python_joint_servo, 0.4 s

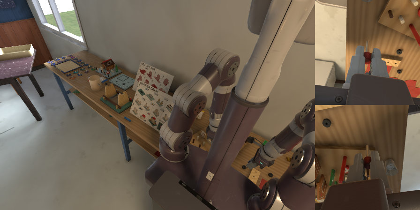R joints -7 8 57 98 39 18 60, 348 -109 210, 0 19 -98, -100 0 0, 13. L joints -16 16 24 131 63 12 43, 298 79 259, -1 -19 -98, 100 -2 0, 13. Torso joints 917. Base. Camera -297 -21 993, 57 49 -65, 65 -76 0
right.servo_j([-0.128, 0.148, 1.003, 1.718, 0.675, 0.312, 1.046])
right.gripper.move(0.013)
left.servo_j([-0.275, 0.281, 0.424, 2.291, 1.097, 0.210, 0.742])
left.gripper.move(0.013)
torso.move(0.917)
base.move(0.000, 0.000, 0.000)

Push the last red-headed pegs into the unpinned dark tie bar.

right.servo_j([-0.135, 0.149, 0.999, 1.721, 0.674, 0.310, 1.054])
right.gripper.move(0.000)
left.servo_j([-0.267, 0.277, 0.430, 2.290, 1.099, 0.213, 0.733])
left.gripper.move(0.000)
base.move(0.000, 0.015, 0.000)
